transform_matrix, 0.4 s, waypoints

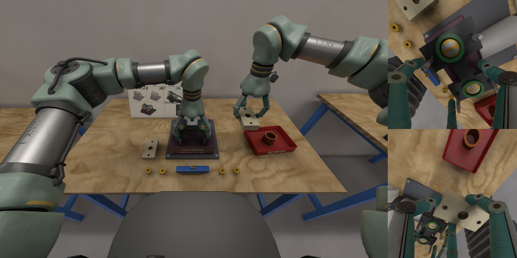R 510 -202 216, 0 0 -100, -100 0 0, 57, tips 0 -33 145, 33 18 146, -33 19 146. L 482 6 152, 0 1 -100, 100 1 0, 120, tips 0 62 147, 59 -35 147, -63 -38 148. Base. Head 0 45. Camera 108 -1 530, 70 0 -71, 0 -100 0
right matrix: -0.001 -1.000 -0.001 0.510 -1.000 0.001 0.001 -0.202 -0.001 0.001 -1.000 0.216; gripper: 0.057; thumb: 0.000 -0.033 0.145; index: 0.033 0.018 0.146; middle: -0.033 0.019 0.146
left matrix: -0.010 1.000 -0.004 0.482 1.000 0.010 0.007 0.006 0.007 -0.004 -1.000 0.152; gripper: 0.120; thumb: 0.000 0.062 0.147; index: 0.059 -0.035 0.147; middle: -0.063 -0.038 0.148
base: 0.000 0.000 0.000
head: 0.001 0.787

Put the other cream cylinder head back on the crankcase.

right matrix: 0.000 -1.000 -0.002 0.515 -1.000 0.000 0.001 -0.161 -0.001 0.002 -1.000 0.217; gripper: 0.042; thumb: 0.000 -0.024 0.142; index: 0.011 0.011 0.139; middle: -0.010 0.011 0.139
left matrix: -0.010 1.000 -0.004 0.485 1.000 0.010 0.007 0.033 0.007 -0.004 -1.000 0.210; gripper: 0.108; thumb: 0.000 0.061 0.147; index: 0.053 -0.030 0.147; middle: -0.056 -0.033 0.147
head: 0.003 0.785
